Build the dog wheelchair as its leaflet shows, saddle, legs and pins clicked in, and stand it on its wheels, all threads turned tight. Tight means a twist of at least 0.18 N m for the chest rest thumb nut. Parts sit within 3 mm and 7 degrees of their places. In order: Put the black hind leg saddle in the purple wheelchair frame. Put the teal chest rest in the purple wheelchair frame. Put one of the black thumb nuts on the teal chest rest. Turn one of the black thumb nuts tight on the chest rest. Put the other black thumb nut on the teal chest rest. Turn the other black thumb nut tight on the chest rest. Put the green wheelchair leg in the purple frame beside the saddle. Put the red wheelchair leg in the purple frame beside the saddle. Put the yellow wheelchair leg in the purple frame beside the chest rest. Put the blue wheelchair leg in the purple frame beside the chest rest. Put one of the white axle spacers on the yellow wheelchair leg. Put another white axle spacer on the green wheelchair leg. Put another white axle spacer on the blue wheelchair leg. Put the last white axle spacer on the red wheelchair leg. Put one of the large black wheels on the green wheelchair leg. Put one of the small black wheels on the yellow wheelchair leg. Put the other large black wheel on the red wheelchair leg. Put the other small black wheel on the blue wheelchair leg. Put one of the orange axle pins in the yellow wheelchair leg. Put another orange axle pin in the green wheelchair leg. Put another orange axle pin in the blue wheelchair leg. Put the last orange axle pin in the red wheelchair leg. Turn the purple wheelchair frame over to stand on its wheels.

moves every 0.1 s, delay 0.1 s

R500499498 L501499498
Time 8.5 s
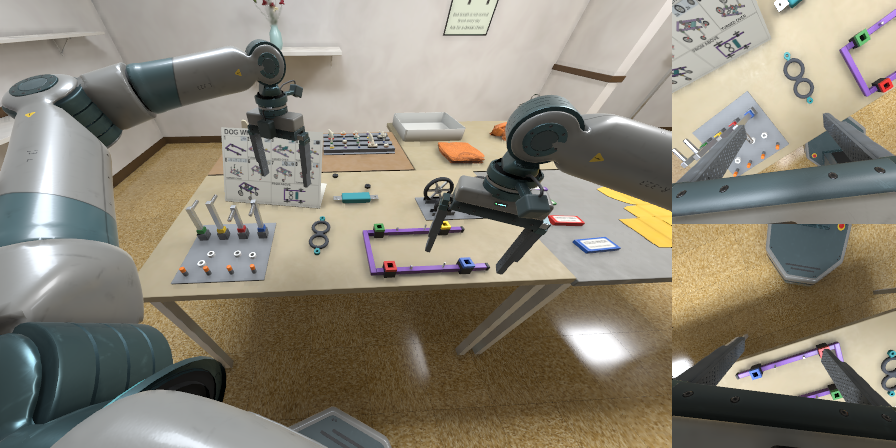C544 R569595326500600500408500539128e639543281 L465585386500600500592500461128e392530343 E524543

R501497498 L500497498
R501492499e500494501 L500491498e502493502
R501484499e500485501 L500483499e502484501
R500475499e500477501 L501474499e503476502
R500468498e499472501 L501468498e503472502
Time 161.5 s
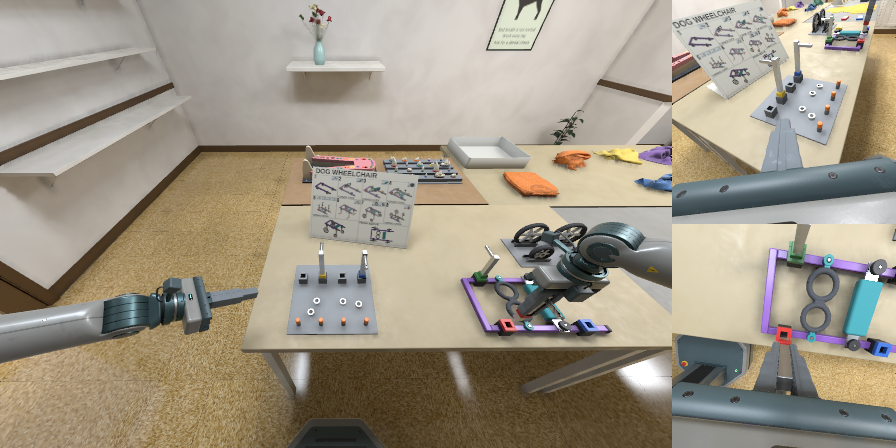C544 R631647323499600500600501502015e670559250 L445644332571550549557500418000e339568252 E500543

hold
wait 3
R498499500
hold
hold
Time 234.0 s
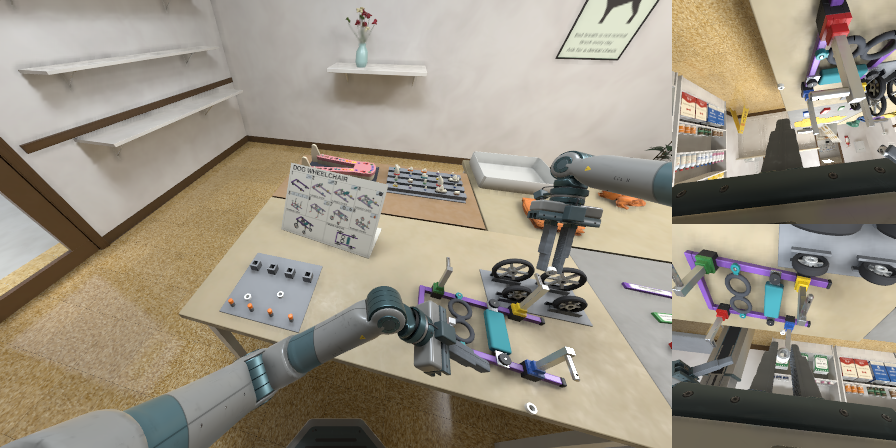C543 R639621338484577439597500474021e649544300 L583639288584550478525499597000e457649283 E500543

hold
hold
hold
hold
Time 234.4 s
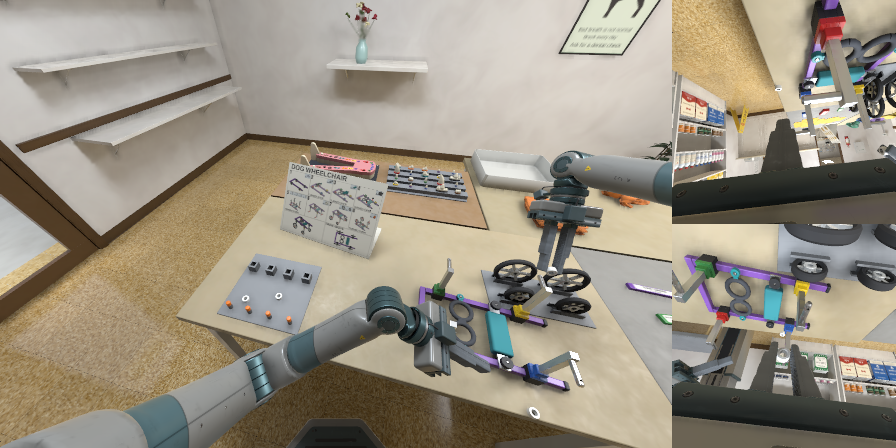C544 R638622337484577438597500474021e649544296 L583640286584550478526500597000e456648280 E500543

hold
hold
hold
hold
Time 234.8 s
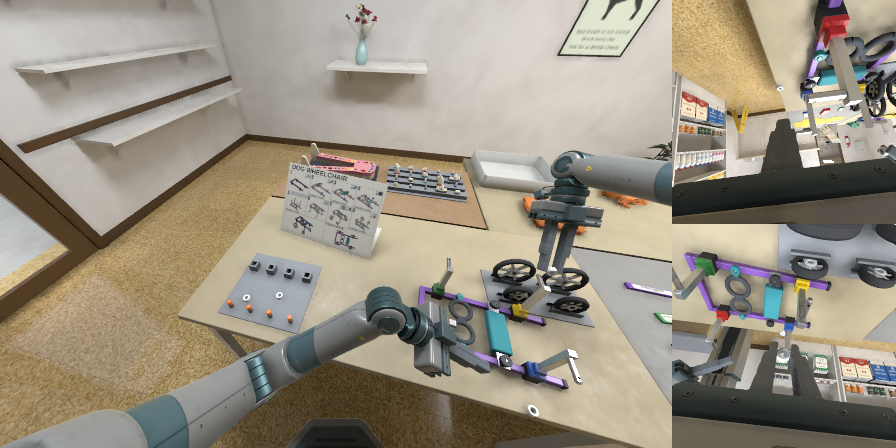C544 R639622337484577438597500474021e649544297 L583640287584550478526500597000e456648281 E500543

hold
R499503511500498500500 L502494511500499500500
R500510526500497500500 L506491526
R500519542500495500500 L510492545500497500500
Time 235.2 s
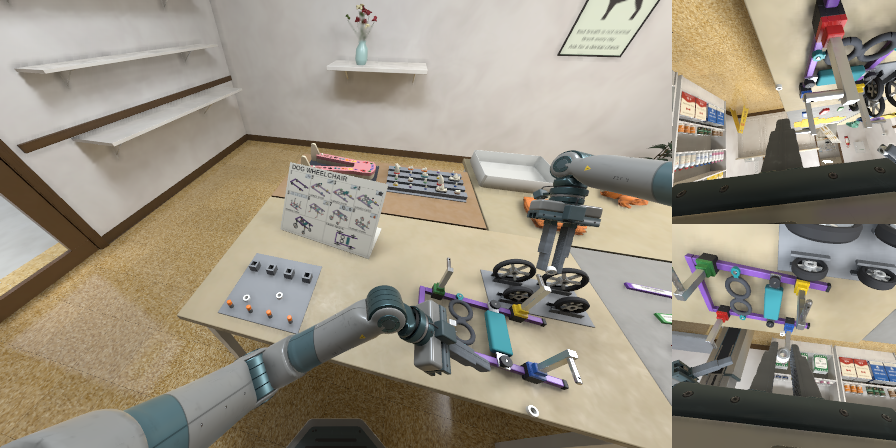C543 R639622339484577438597500475021e649544298 L583639289584550478525500597000e456648282 E500543

R500527548500494499500 L512499556500497500500
R499534539501494499500 L513513560500496500500
R498538523501495499500 L513527557500496499500e509490512
R498535507 L512542549501495499500e508497503
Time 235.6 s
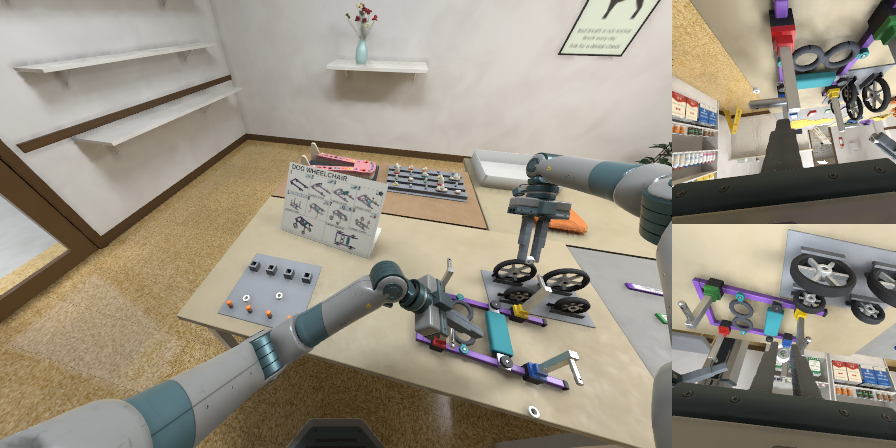C544 R639634354488577437598500481021e632555315 L588641309584550481522501598000e460642290 E500543

R498529497501498499500 L510552539e507501496
R498518496 L505561529501496501500
L502578524
R502500505 L503502503499501499510
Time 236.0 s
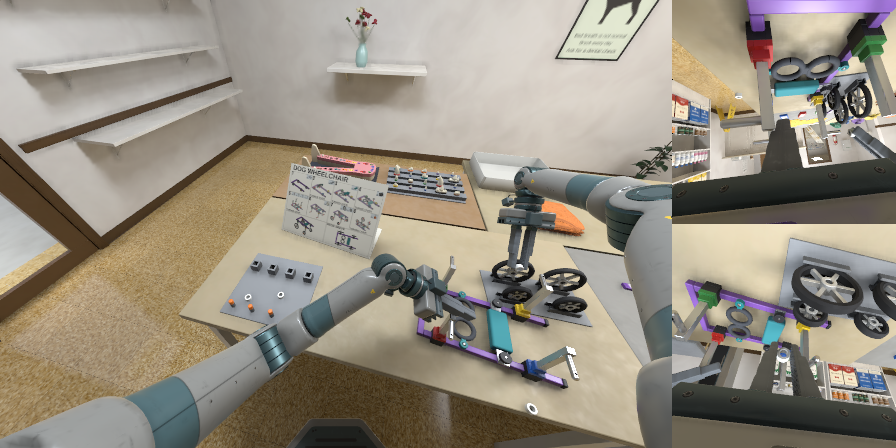C543 R639641355490578438599499483021e631560320 L592645319586548483520500598000e463641294 E500543

L502501502500501499505
L501501497500501498500
hold
hold
